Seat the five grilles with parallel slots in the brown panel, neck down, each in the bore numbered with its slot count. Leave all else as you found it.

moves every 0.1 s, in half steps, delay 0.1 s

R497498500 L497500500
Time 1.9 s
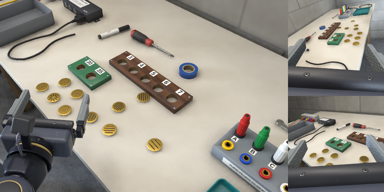C546 R454599346502507600600508497110e378582266 L353600455591507460459530414110e261541437

R499508508492506503500
R500522523481514508460 L498498501
R499532531473518511460 L498498501
R499534531472520512460
R501534530472520512500
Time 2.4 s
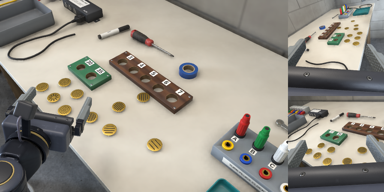C546 R454606352513525596597514483100e375571271 L353600455591507460459530414110e261541437

R501534530469520512460
R500534528470520511500
R500534528472520512500
R498534527472520512500
R498534527472520512500
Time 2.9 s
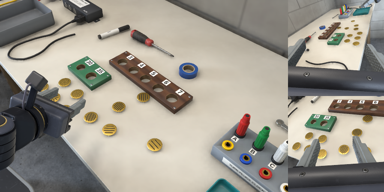C546 R455616361526555579589518458060e373553287 L353600455591507460459530414110e261541437

R500534526472520512500
R501534524470520511500
R499536524470520511500
R497536522472520512500
R501536520472520512500
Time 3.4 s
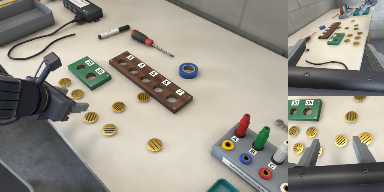C546 R455625367532575558578514440060e375539310 L353600455591507460459530414110e261541437

R501538520472520512500
R502538519472520512500
R504538515472522512500
R505534509473520511500
R505530503476516509500
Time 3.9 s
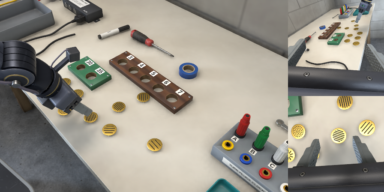C546 R456636372530591529564503423060e382536327 L353600455591507460459530414110e261541437

R503520500485510507500
R502508499494506502500
hold
hold
hold
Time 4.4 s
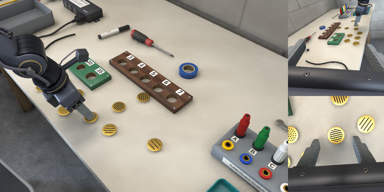C546 R457639372529593521560500420060e384536332 L353600455591507460459530414110e261541437

hold
hold
R496498498
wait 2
R501502502
R509522505
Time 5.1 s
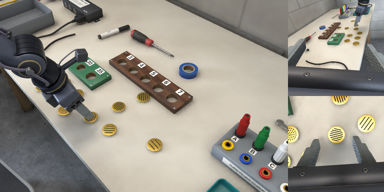C546 R456639372529593522560500420060e384536332 L353600455591507460459530414110e261541437

R517544512
R517546512
R512536508500498500500
R504520502
hold
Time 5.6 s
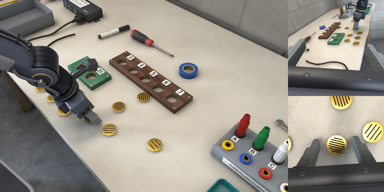C546 R460649375528593522561500421060e392539342 L353600455591507460459530414110e261541437

R499498498
R500498500500500500470
hold
R499498498
hold
hold
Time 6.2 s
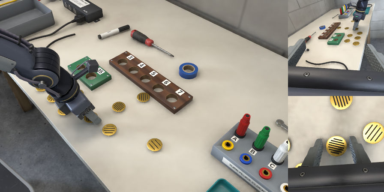C546 R460649375528593522561500421039e392539343 L353600455591507460459530414110e261541437

hold
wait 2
R506470501500502500500
R517444502500504500500
R547444508500506500500
R581454515500508500500
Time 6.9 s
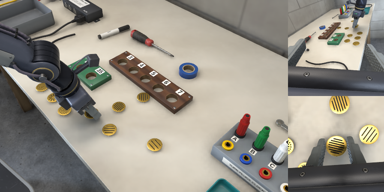C546 R463642375529593521559500419039e390538342 L353600455591507460459530414110e261541437

R599472519500510500500
R605486519502510499500
R607496520502510499500
R606500518502510499500
R600504517500510497500
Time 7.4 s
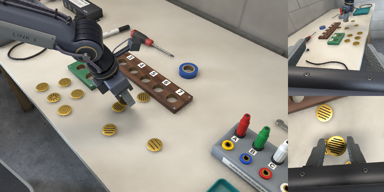C546 R492637381530594518552500414039e407550358 L353600455591507460459530414110e261541437

R588508515500510497500
R564510510
R541510506502504499500
R517504502
hold
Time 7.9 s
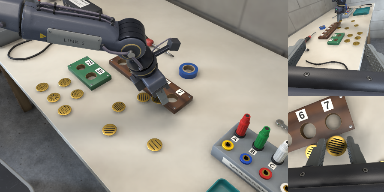C546 R510640384531593517546500411039e417562363 L353600455591507460459530414110e261541437

R497496500499500498500
R497498500
R501498502
R517502512497500505500
R534506524494500512500
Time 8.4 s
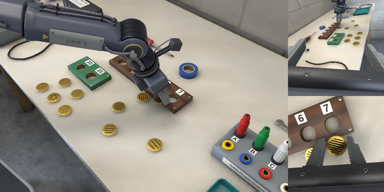C546 R512640385530594515546500411039e419564365 L353600455591507460459530414110e261541437

R537516527494500512500
R530522522495500509500
R516518513
R505512503
R501502502502500496500
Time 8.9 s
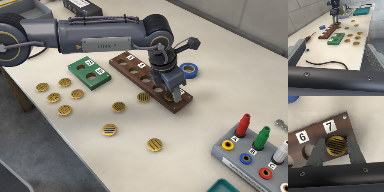C546 R519645390523597512546500411034e428580368 L353600455591507460459530414110e261541437

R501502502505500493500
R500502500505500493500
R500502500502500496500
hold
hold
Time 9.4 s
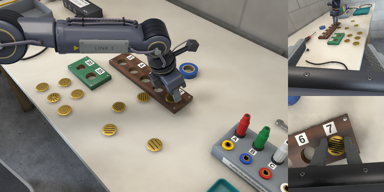C546 R519645390527595514546500411030e427578368 L353600455591507460459530414110e261541437

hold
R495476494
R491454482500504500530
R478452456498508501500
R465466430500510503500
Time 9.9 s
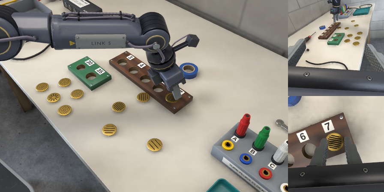C546 R517639385527595513543500410039e424572366 L353600455591507460459530414110e261541437

R460478414500512503500
R458492408500514503500
R458500408500514503500
R458504408498512504500
R464510416498512504500
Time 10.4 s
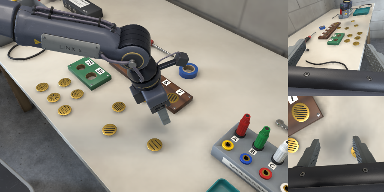C546 R505637359526596509531500405060e416558356 L353600455591507460459530414110e261541437

R470516430498510501500
R484520457498508501500
R494520479
R499514493
R499502498500502500500
